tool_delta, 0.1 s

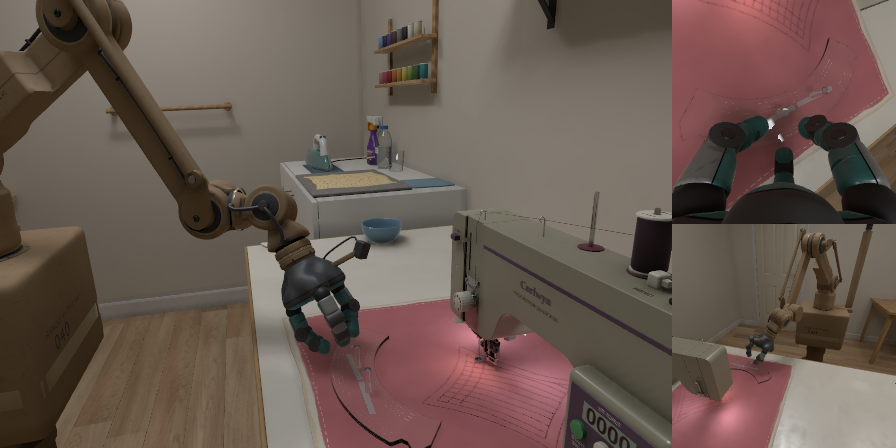R -13 342 616, 44 82 -36, -66 2 -75, 36, tips 0 -30 122, 24 14 121, -24 14 121. Camera 402, -1 27 96, 100 4 0

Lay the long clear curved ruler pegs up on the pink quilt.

R504500463500500500534t500484497i515509499m484509498
